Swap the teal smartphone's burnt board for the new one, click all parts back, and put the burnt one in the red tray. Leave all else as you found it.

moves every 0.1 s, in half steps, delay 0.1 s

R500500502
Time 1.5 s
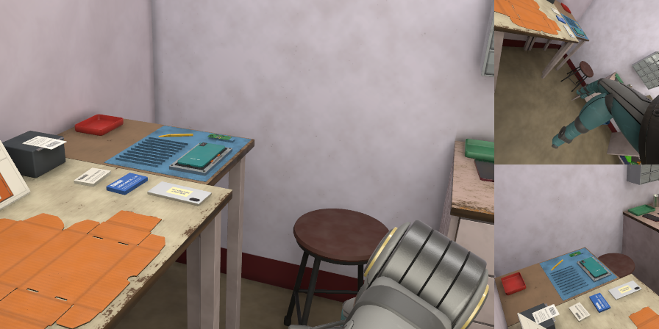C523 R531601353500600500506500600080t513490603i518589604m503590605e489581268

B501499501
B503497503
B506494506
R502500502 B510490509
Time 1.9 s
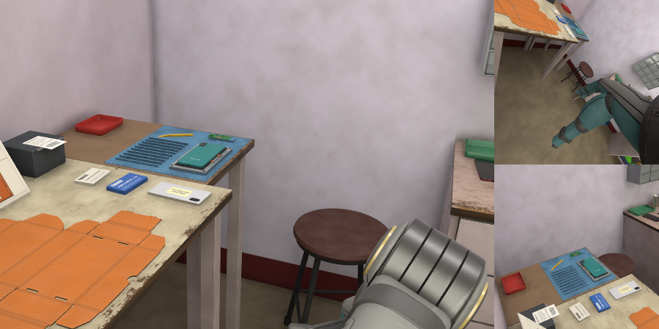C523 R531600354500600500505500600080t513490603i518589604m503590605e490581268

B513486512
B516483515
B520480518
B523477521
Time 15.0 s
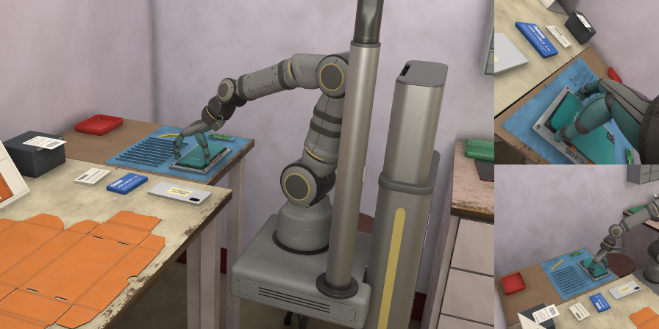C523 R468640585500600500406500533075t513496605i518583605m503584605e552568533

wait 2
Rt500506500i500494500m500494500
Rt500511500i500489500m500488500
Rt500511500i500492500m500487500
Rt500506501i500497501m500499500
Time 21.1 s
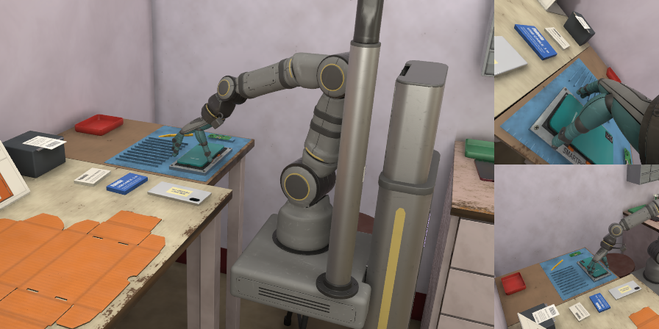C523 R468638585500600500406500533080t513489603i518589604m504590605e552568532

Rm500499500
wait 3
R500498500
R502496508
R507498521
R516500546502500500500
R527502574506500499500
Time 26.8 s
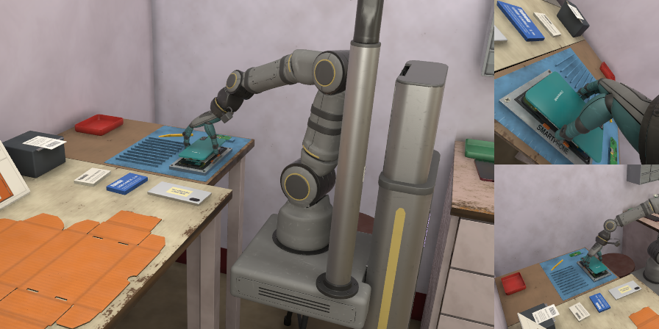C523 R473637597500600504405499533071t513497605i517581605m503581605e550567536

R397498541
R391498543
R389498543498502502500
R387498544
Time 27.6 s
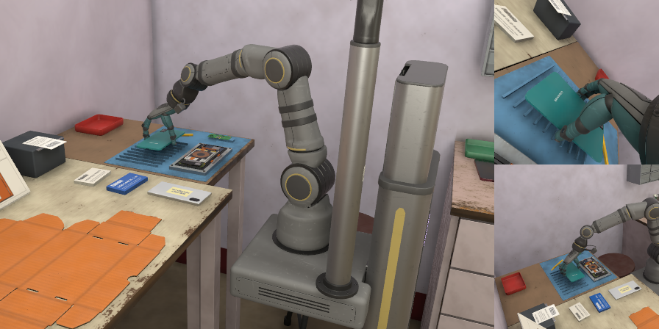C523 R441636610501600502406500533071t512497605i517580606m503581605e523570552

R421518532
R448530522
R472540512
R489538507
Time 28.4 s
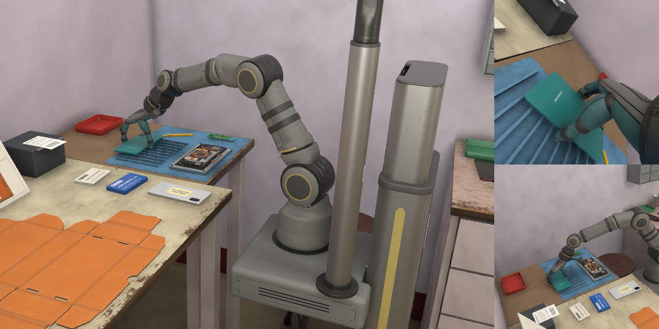C523 R426643616500600503406499533071t511497605i517580606m503581605e509577559

hold
R502508502500500500500
hold
hold
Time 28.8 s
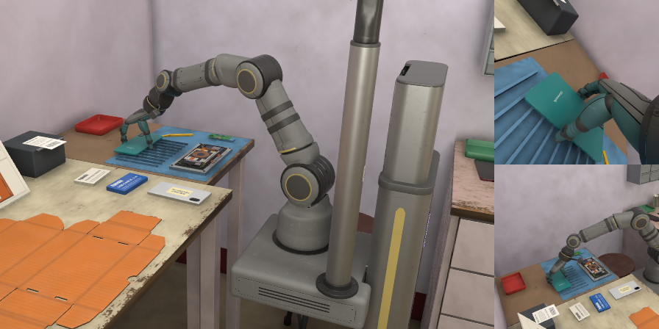C523 R426643616500600503406499534071t511496605i517580606m503581605e509577559

R500500502t502508502
hold
hold
R500498500
hold
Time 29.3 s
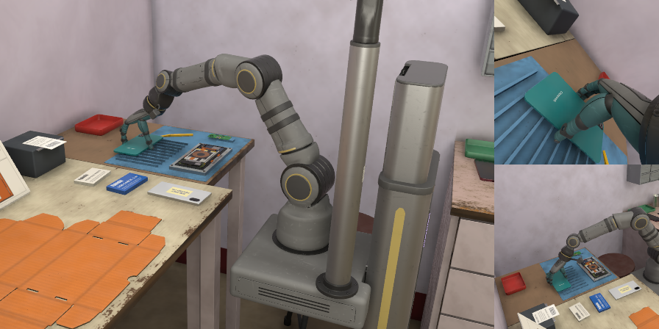C523 R426643616501600503406500534072t512496605i517580606m503581605e509577559

R500500500500500500500t500506501i500496500m500498500
Rt500501500i500499500m500499500
Rt500499500i500501500m500501500
Rt500499500i500502500m500502500
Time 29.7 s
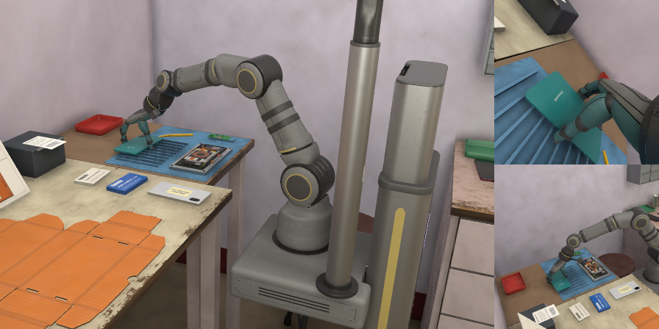C523 R426643616500600503406499534073t513495605i517580605m503581605e509577559

Rt500499500i500502501m500503500
Rt500498499i500502500m500503500
Ri500505499m500507500
Rt500497499i500504499
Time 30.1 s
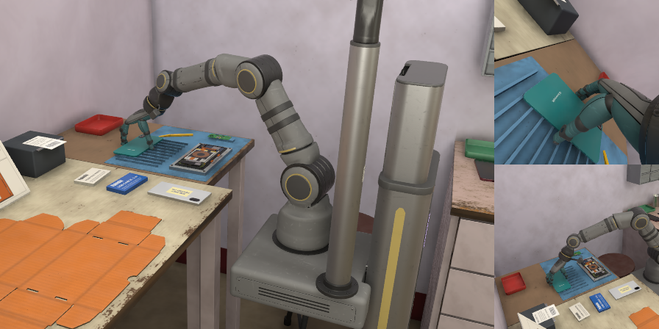C523 R426643616500600503406499534078t513493604i517584606m503584605e509577559

Rt500497499i500506498
hold
hold
hold
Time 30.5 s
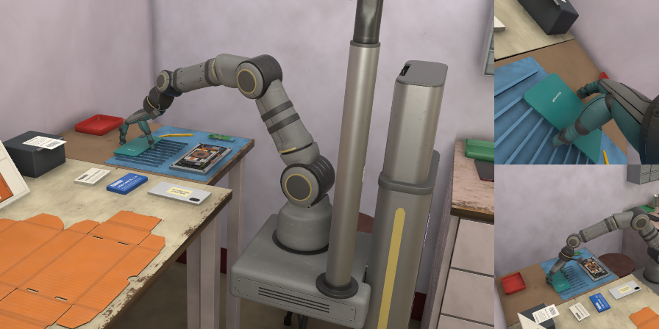C523 R426643616500600503406499534080t513490603i517589604m503589605e509577559

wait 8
R502496500
R502484500
R502476500
hold
hold
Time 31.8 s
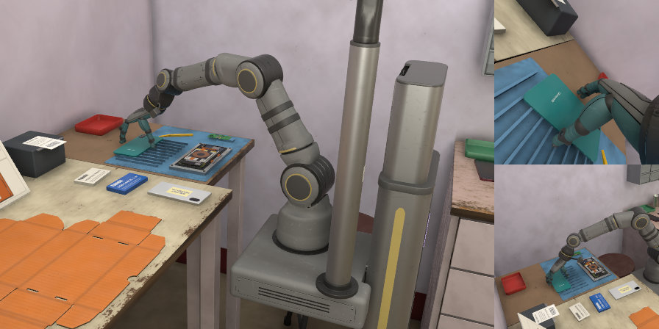C523 R426642616500600503406499533080t513490603i517589604m503589605e510577559

hold
hold
hold
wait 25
R515486495t500505501i500495501m500498500
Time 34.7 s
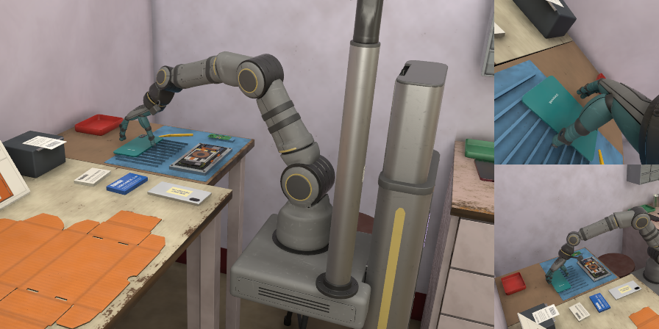C523 R426640616500600503406499534080t513490603i517589604m503589605e510577559

R534476488t500512501i500489501m500493500
R569474477t500516501i501485501m500488500
R600482463t500514500i501488500m500488500
R623492454498500500500t500511500i500489500m500488500
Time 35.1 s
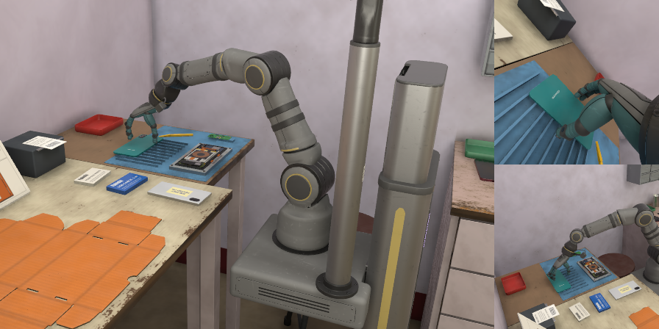C523 R432637614500600503406499534062t513503604i518576605m503580605e514574557

R632496450i500495500m500489500
R636498449i500496500m500495500
R636498449i500499500
R638498449t500505500i500497500
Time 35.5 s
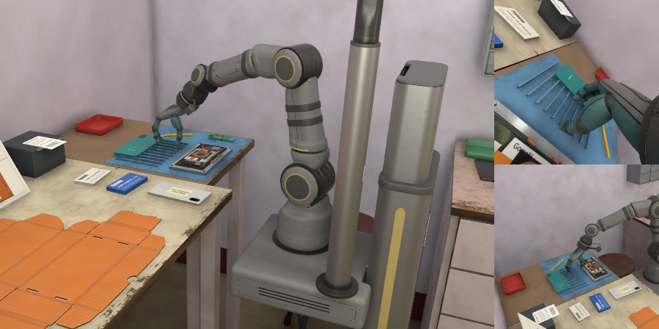C523 R452636606499600503406498534045t513511604i518568605m503569605e530568548

R630500450t499500500i500499500m500498500
R597500464t500503500i500498500
Rt500498500i500501500
R521500491m500499500
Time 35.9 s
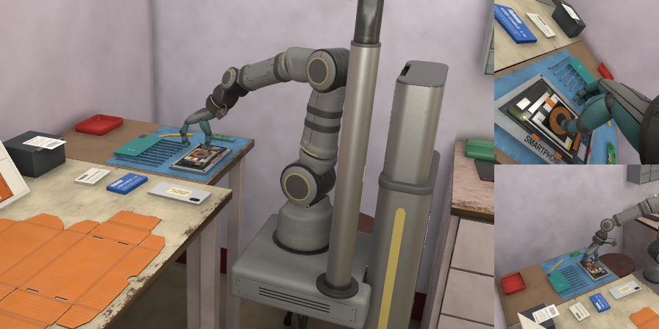C523 R471636599499600503406498534041t513514604i518567605m503568605e547567538

R506500499i500501500
hold
hold
hold
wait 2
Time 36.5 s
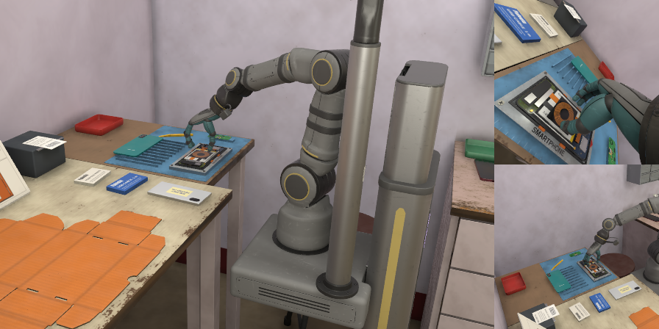C523 R473636598500600502406499534043t513512604i518567605m503568605e549567536

R498514502
R500526502
R500530500
R500522500
hold
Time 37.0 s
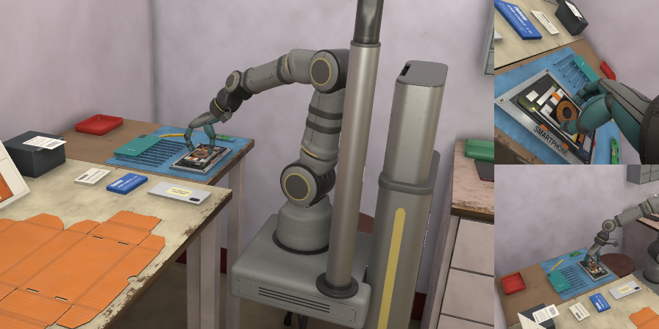C523 R473639599500600502406499534043t513512604i518567605m503568605e548567537

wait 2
Rt500503500i500497500m500497500
Rt500505500i500495500m500495500
Rm500495500
Rt500505500i500495500m500495500
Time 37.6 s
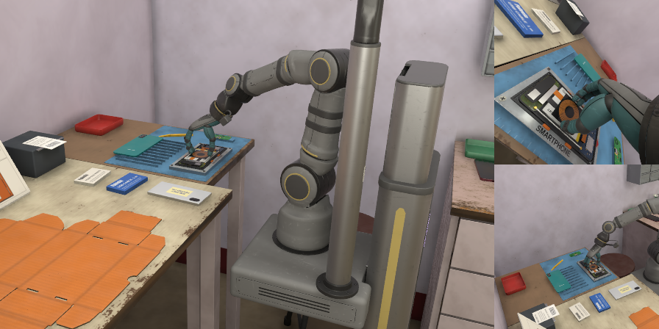C523 R473640599500600502406499534041t513513604i518566605m503567605e548567537

Ri500498499m500498499
Rt501511498i500493499m500496499
Rt501519496i499488498m500493498
Rt502520495
Ri500487497
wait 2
R498502500
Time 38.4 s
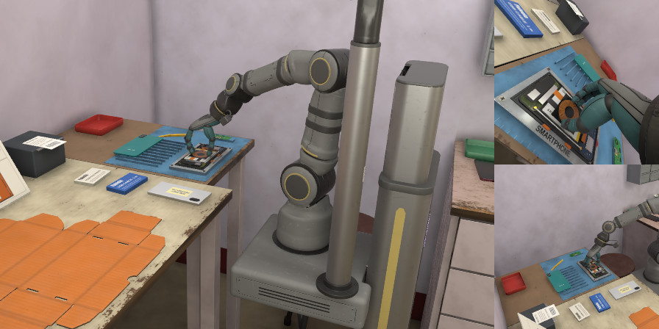C523 R473640599500600502406499534037t513515604i518564605m503566605e548567537

R498500500
R498498500
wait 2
R498496500
hold
R500496502
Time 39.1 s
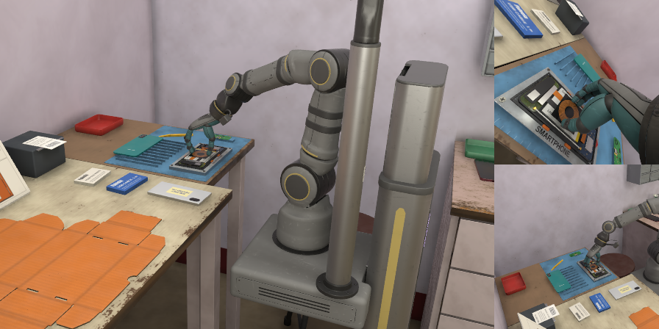C523 R473640598500600502406499534036t513515604i518563605m503566605e548567537

hold
R500496502
R498494500
R498492500
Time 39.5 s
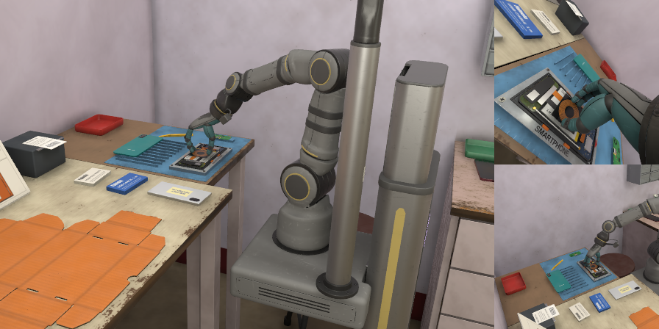C523 R473639599500600502406499534036t513516604i518563605m503565605e548567537

R498488500
R500486502
R500484502
R500482502
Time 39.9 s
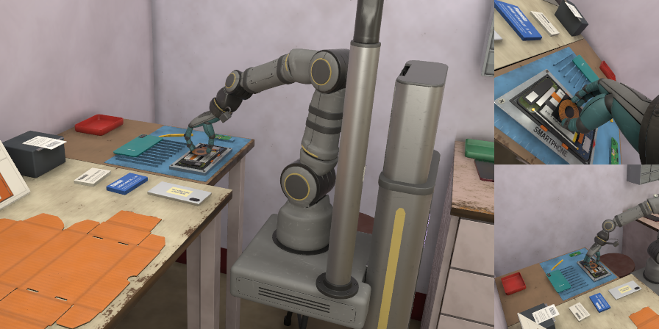C523 R473638598500600502406499534036t513516604i518563605m503565605e548567537

R500486500
hold
hold
hold
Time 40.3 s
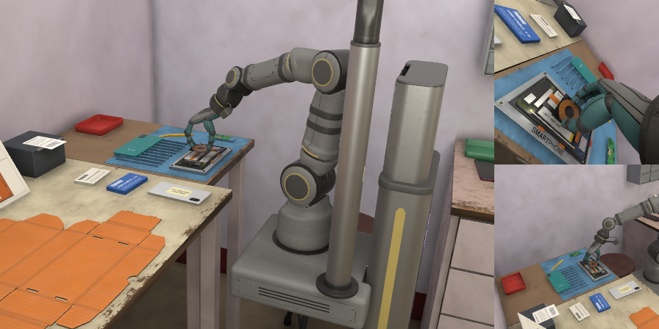C523 R473635598500600502406499534036t513516604i518563605m503565605e549567536

hold
R489500513t501515497i499491499m500495499
R475500528t501512498i499493499m500496499
R454502551t501509498i499495499
R438504571t501508499m500497499
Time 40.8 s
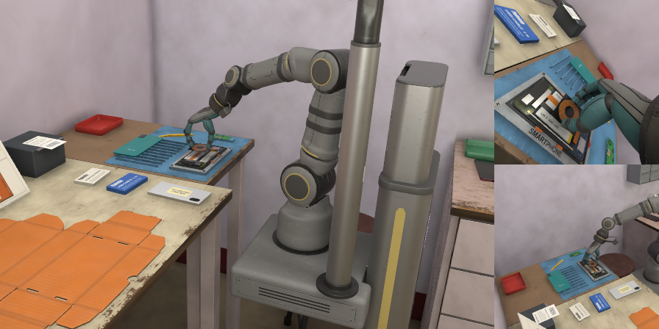C523 R472635600500600502406499534036t513516604i518563605m503565605e548567537

R426504584t500506499i500496499
R422506589i500497499
R423508589t500505499m500498500
R430514581i500498500
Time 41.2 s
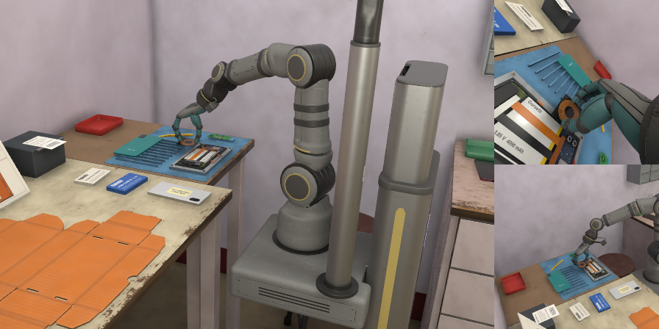C523 R462635611500600502406500534036t513515604i518563605m503565605e535567546

R449526558500502502500
R469538536t500504500
R487536515m500498500
R495528505
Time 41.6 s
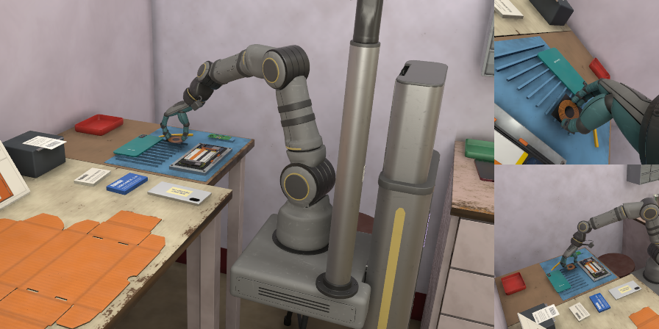C523 R452639621500600501406500534036t513515604i518563605m503565605e523570555

R498516502
R500508500
hold
hold
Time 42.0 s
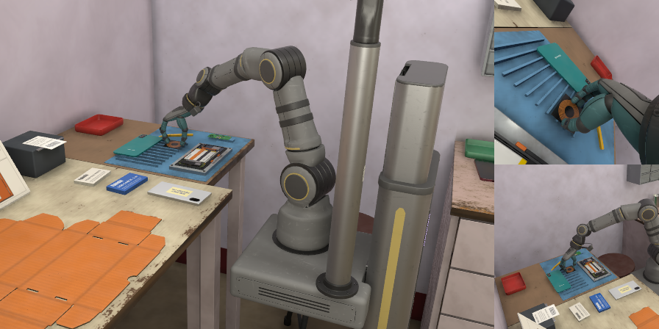C523 R452642622500600502406499534035t513516605i518561605m503566606e522571556

hold
Rt500501499i500502500m500499499
Rt500498500i500504501m500500499
Rt500496500i500506500m500501500
Rt500496500
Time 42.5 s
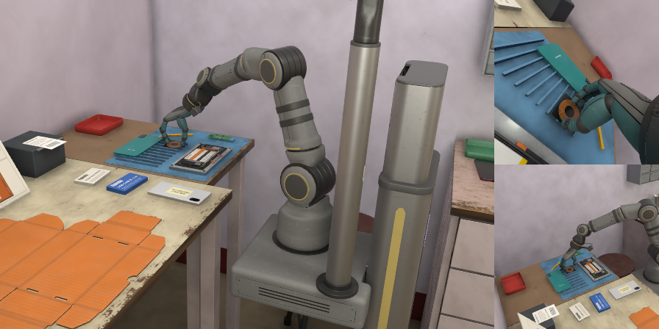C523 R452642622499600502406499534036t513516604i518562605m503566605e522571556

Rt500496500i500507500
Rt500498500
Ri500505501
hold
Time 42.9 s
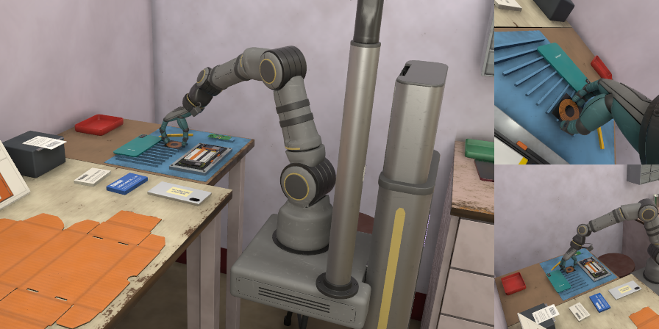C523 R452642622499600502406499534042t513512604i518566605m503567606e522571556

Rm501500499
Ri500499500
R500498500i500498500
R500494500
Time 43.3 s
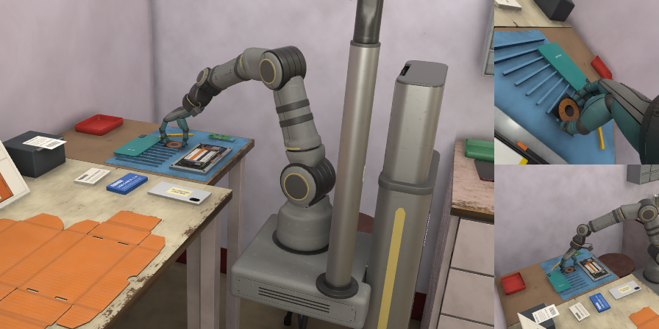C523 R452642622500600502406499534044t513511604i518569606m504567605e522571556

R500484500i500498499
R500476500m500500501
R500468500i500499500
R500466502
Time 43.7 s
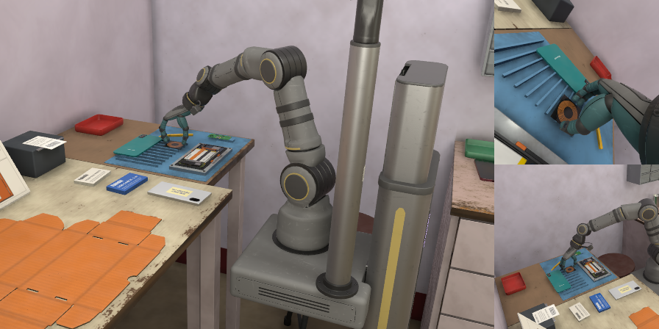C523 R452641622500600502406499534043t513511604i518567605m504567605e522571555

R498464502m499500500
R498466502
R500476500
R500486500
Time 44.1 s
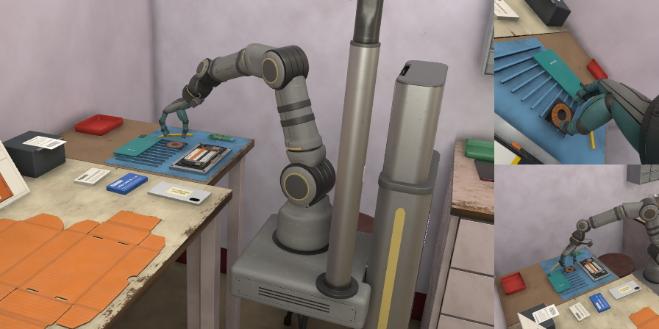C523 R452636622500600502406499534043t513511604i518567605m503567605e523570554

hold
hold
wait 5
Ri500502500m500499500
Rt500495501i499507501m500491496
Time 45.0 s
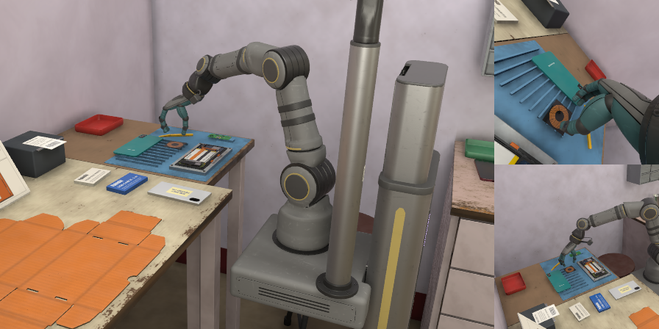C523 R452634622500600502406499534043t513511604i518567605m503567605e524570554

Rt500487501i497515501m501478484
Rt500482500i496518499m502473468
Rt500484498i496514497m502481465
Rm501492475
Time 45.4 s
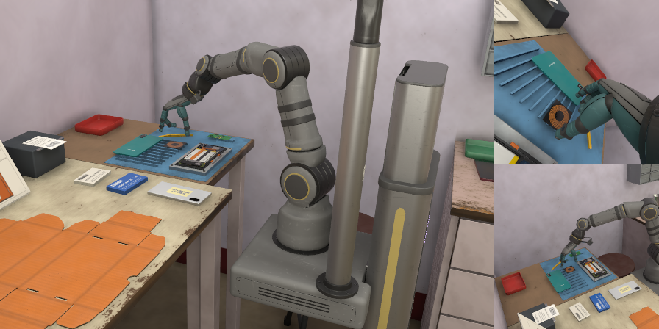C523 R452634622500600502406499534053t513497605i514584606m504541581e524570554

hold
Rm500499496
hold
R503500495t500508500i500495501
R509500484t500512496i500490498
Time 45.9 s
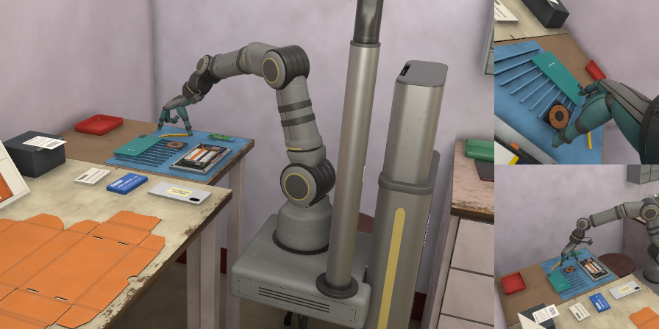C523 R452634622500600502406499534060t513490603i513589604m505537563e524570554

R518502461498500500500t500514490i500488494
R530504434t500512488i500489489
R544506410496500499500t500504493i500493489
R550506395494498499500t500503495i500497494
